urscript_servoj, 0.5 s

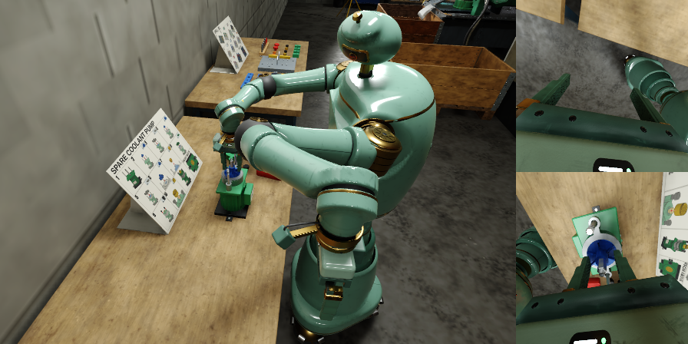R joints 89 2 -82 81 -140 118 131, 467 54 189, 0 0 -100, 100 -6 0, 42. L joints 111 14 68 109 25 129 5, 205 580 360, 0 0 -100, 0 -100 0, 110. Torso joints 318. Base. Camera 299 899 853, 7 -78 -63, -99 -10 2
servoj([1.5453, 0.0284, -1.4284, 1.4112, -2.4517, 2.0645, 2.2933]) # right
rq_move(157) # right
servoj([1.9346, 0.2461, 1.1861, 1.9095, 0.4306, 2.2586, 0.0921]) # left
rq_move(0) # left
set_torso([0.318])
set_base([0.000, 0.000, 0.0000])

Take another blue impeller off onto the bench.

servoj([1.5443, 0.0246, -1.4287, 1.4049, -2.4513, 2.0627, 2.2913]) # right
rq_move(247) # right
